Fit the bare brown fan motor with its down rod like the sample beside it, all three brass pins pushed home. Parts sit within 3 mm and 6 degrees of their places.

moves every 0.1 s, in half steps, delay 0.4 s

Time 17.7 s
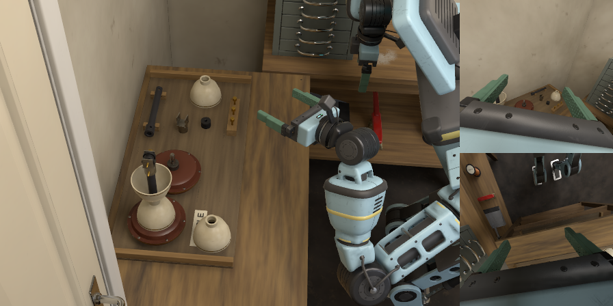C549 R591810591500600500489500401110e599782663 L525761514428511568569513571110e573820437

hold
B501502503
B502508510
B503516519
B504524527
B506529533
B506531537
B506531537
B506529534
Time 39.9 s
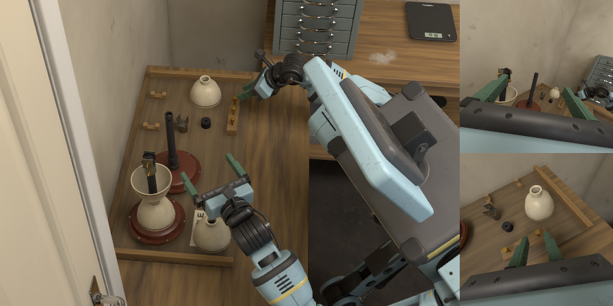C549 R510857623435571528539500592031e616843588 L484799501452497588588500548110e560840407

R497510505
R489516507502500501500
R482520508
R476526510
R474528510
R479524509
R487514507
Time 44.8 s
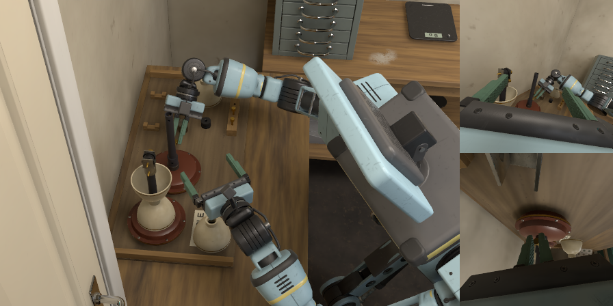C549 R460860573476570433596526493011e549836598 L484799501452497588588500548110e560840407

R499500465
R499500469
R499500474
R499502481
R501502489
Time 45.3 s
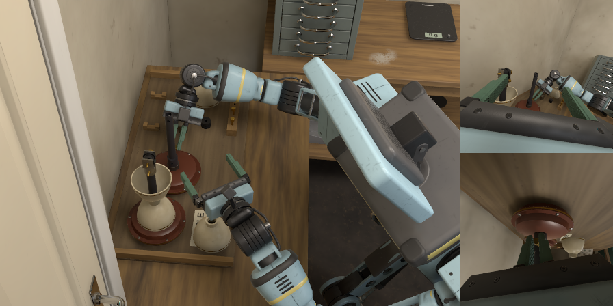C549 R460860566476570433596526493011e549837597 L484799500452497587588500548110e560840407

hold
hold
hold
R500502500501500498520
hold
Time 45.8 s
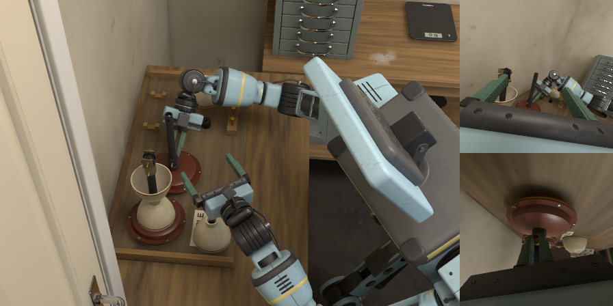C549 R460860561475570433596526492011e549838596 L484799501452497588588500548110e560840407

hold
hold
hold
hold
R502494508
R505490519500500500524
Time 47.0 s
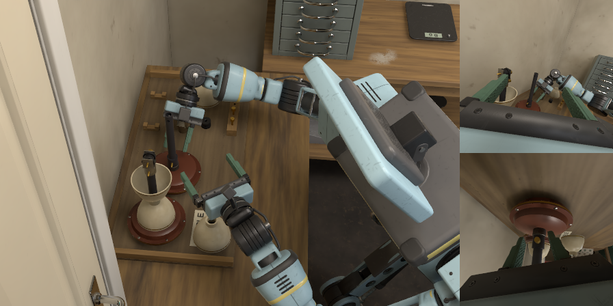C549 R461857567476570433596526492052e549837597 L484799501452497588588500548110e560840407

R540498603561474562500e584530502
R545496608568472562500
R544496610574470556500
R544494610580472550500
R545494611584472543500
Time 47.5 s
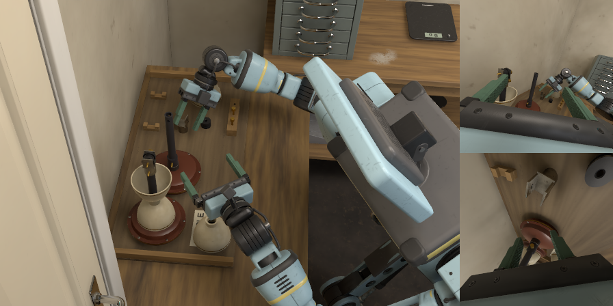C549 R468855588456575451579558518055e562839600 L484799501452497588588500548110e560840407

R548492610588474536500
R546492606587478529500
R543492598582482521500
R533494572562488512500
R522496547541494505500
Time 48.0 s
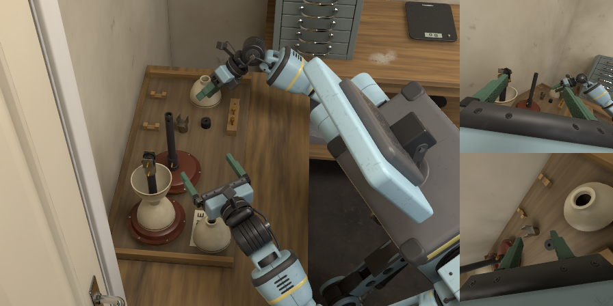C549 R481853618429570490538549578055e585845598 L484799501452497588588500548110e560840407

R509498521520498502500
R502500505
hold
R500502500500500500500
hold
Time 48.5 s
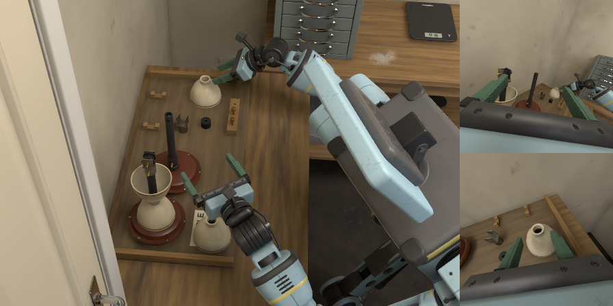C549 R490852638420558518523501597055e599845595 L484799501452497588588500548110e560840407

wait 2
R497502498
R491504500498500499500
R480512503
R471522507
R463526509
R463526509
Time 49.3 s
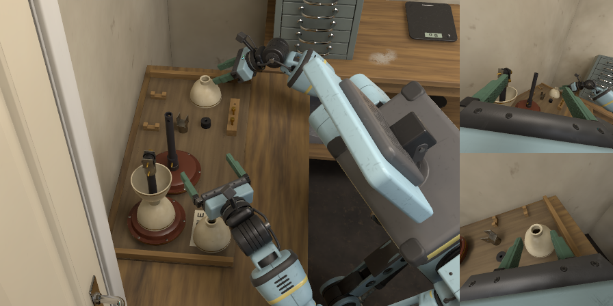C549 R490852638420557519523500597055e599845594 L484799501452497588588500548110e560840407

R471522507
R481514505
R490506501
R497502501
hold
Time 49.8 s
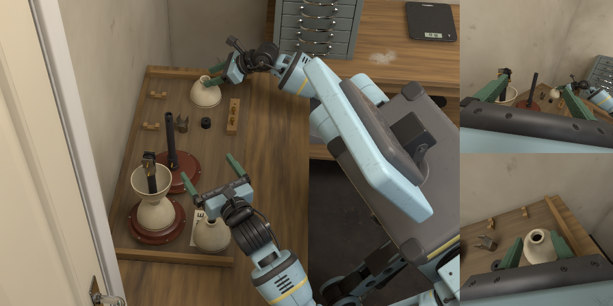C549 R482857640420558518523500597055e593846596 L484799501452497588588500548110e560840407

R502500501500500500473
hold
hold
hold
hold
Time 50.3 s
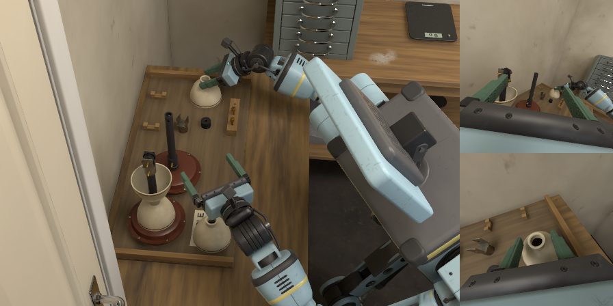C549 R480859640420558518523500597055e590846596 L484799501452497588588500548110e560840407

hold
R500500500500500500496
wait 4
R499484497e496500500
R498466492500498500500
R490452476500492500500
R486444460499486497500
R480430443499480497500
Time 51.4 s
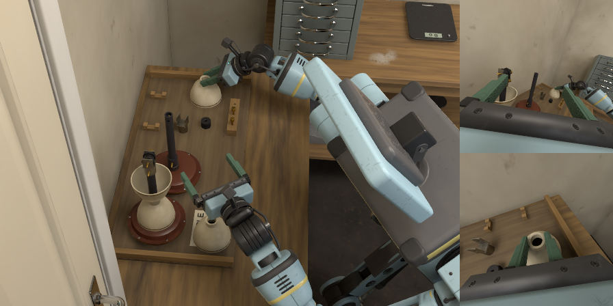C549 R480859640420558518523500597032e591846596 L484799501452497588588500548110e560840407

R476420429499474497500
R473414422501472498500
R473414422501472498500
R473414425498474499500
R473412425498474499500
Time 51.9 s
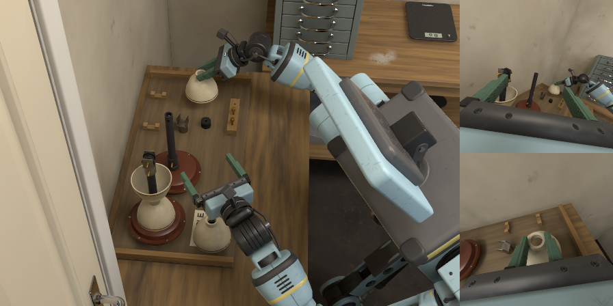C549 R476844630420559509511500599032e588841600 L484799501452497588588500548110e560840407

R473412425500472500500
R474414423499472502500
R474414423499474502500
R475414426499474502500
R476416429498474503500
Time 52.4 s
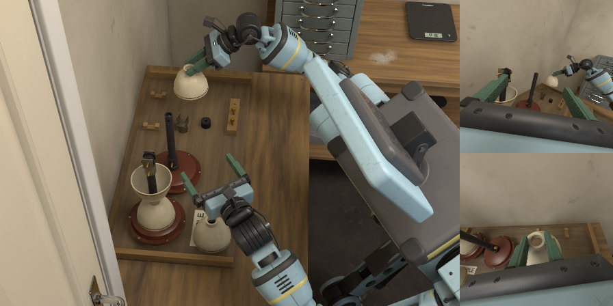C549 R469820609421560488485500599032e578830607 L484799501452497588588500548110e560840407

R477424434498476503500
R484444452501484503500
R492466470501490503500
R496484486
hold
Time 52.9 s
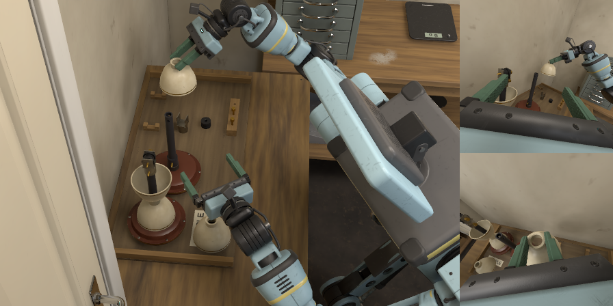C549 R462796589425558468461501592032e562817611 L484799501452497588588500548110e560840407

hold
hold
hold
R500498488
R500498472
R497498452
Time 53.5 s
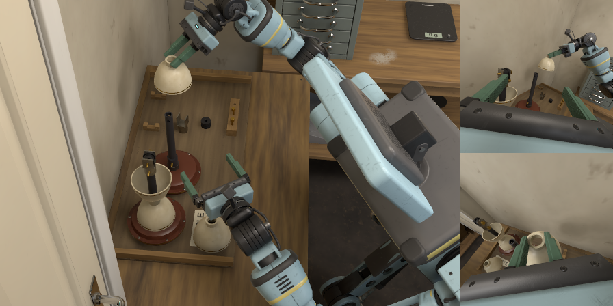C549 R460790583427557463455500589032e556811611 L484799501452497588588500548110e560840407

R496498438
R496500434500498500500
R497504432
R497508432
R499514437500500504500
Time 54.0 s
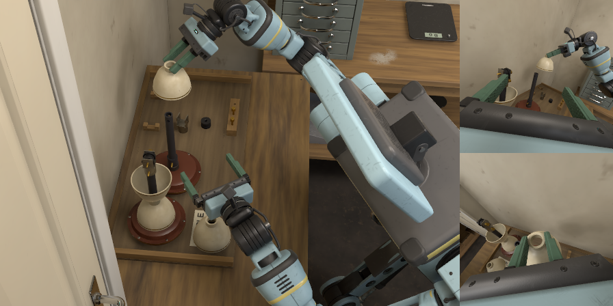C549 R459789576427557463455500589032e556810611 L484799501452497588588500548110e560840407

R499528453499500513500
R502544471501500523500
R505556487501498531500
R506560497501498535500e568568497
R507552499501500531500
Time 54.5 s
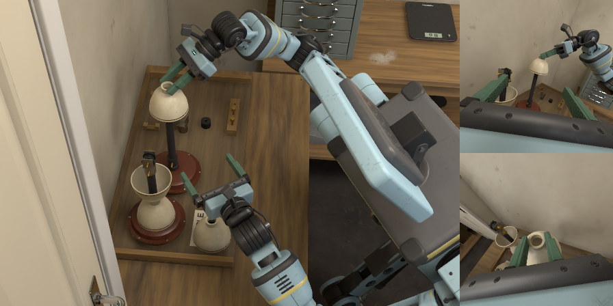C549 R458792558425555463455498589032e553806611 L484799501452497588588500548110e560840407

R505538498502500522500
R501524498500500512500
R499514502
R497506501
R496502500
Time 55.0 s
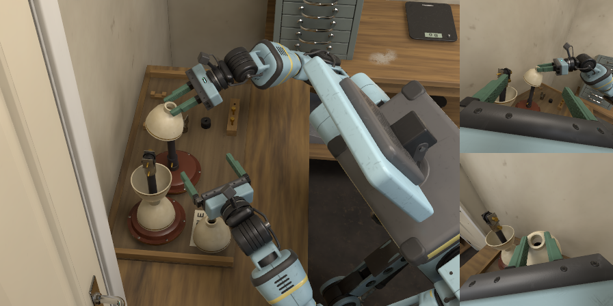C549 R460806555413534464457485589031e566821610 L484799501452497588588500548110e560840407

R493500501
R493500501
R495500502499500497500
R496502500499500490500
R496506500500500475500
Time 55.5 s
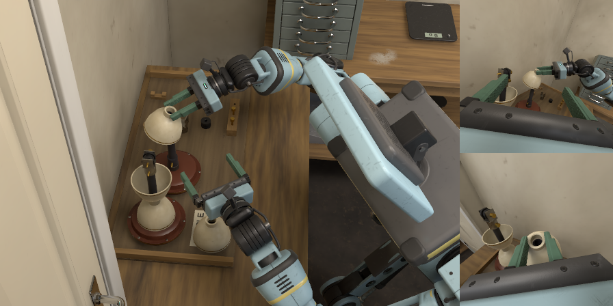C549 R459809555412531464458483589031e569824609 L484799501452497588588500548110e560840407

R496508502499500461500
R497508501499500453500
R498508499498502455500
R498506499500502472500
R500508500500500488500
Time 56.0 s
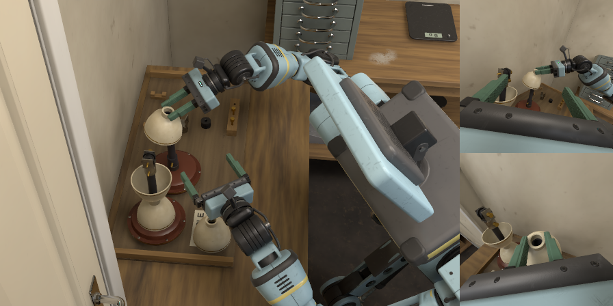C549 R457810556417542463456490589031e565820610 L484799501452497588588500548110e560840407

R502512501
R499514502
R500516500
R500516500
R502512501
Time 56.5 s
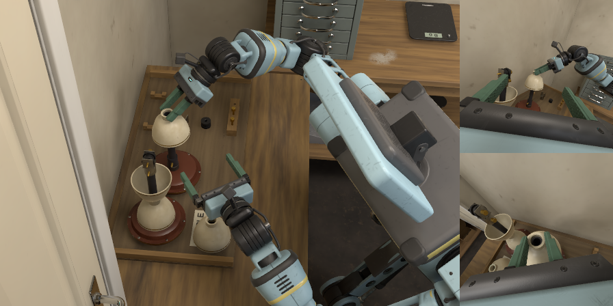C549 R457812555431563463455504589031e556810611 L484799501452497588588500548110e560840407

hold
hold
hold
R500510500501500503500
R500526500
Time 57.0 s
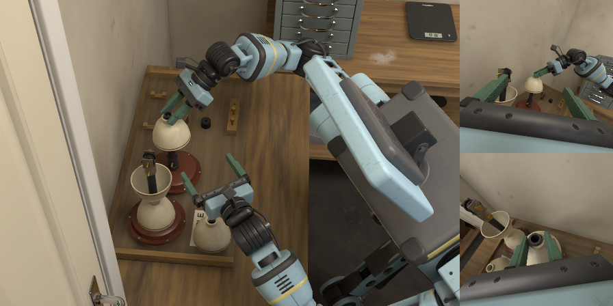C549 R457816556431562463455503589031e557811611 L484799501452497588588500548110e560840407

R500550500500500504500
R500566500500500504500e526516503
R503578499499500506500
R503580499499500506500
R502572501502500505500
R502564501502500504500
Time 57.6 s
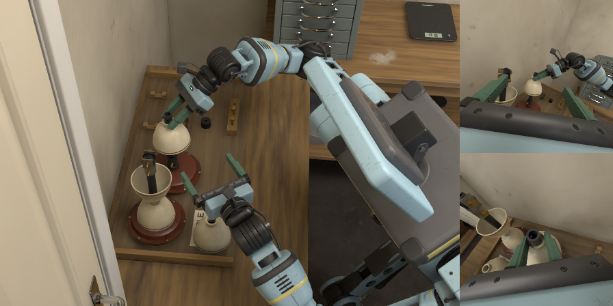C549 R457821556430561463455502589031e560814611 L484799501452497588588500548110e560840407

R500550500499500502500
R500536500499500502500
R500522500
R500514500
R500508500
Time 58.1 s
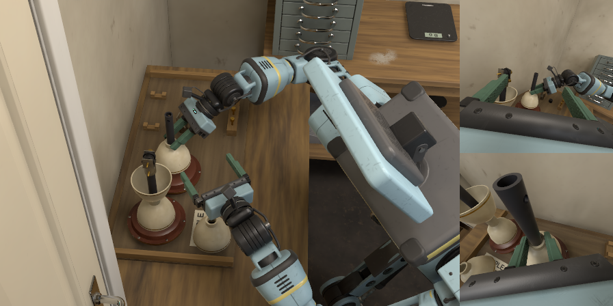C549 R458840556427558464455500589032e566819611 L484799501452497588588500548110e560840407

hold
hold
R500502500500500500524
hold
hold
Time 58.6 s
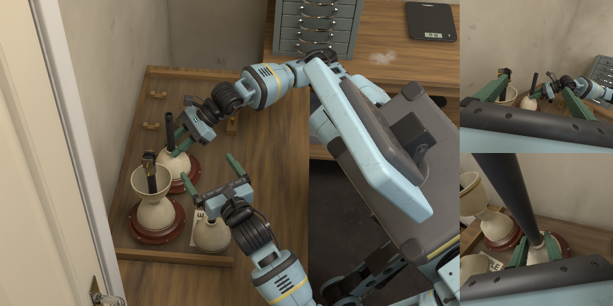C549 R458848556427557463455499589032e567821611 L484799501452497588588500548110e560840407

hold
hold
hold
hold
hold
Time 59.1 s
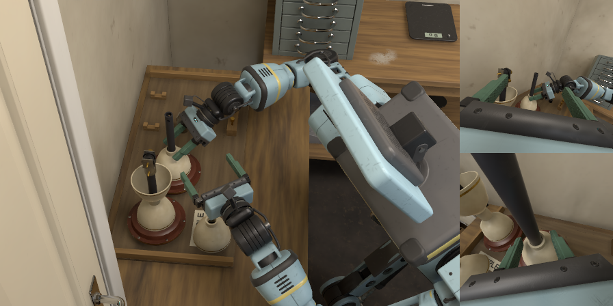C549 R458848556427557463455500589056e567821611 L484799501452497588588500548110e560840407

R507494504
R516488509
R529478514
R538470519e540504502
R541470516500498500500
R542476508499496502500
R539492480493486505500
R538508448486474508500
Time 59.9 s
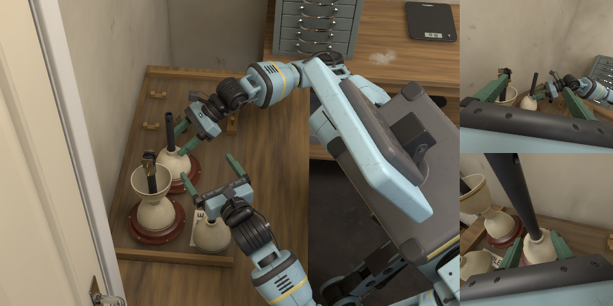C549 R462844558427557463455500589056e571822611 L484799501452497588588500548110e560840407

R545522417480462514500
R553530399478456519500
R557532392476454523500
R557534392474454522500
R554532397474456522500
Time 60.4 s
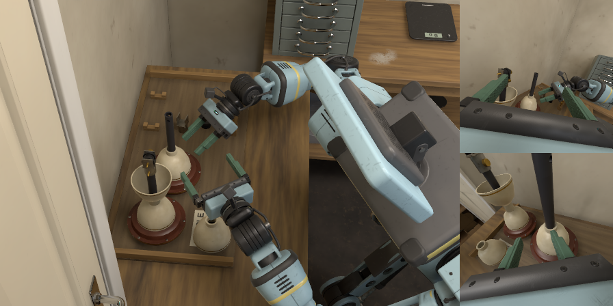C549 R473842552430551449442503582056e581825610 L484799501452497588588500548110e560840407

R551528405476460523500
R540520429482470520500
R526512455489480512500
R512506479
hold
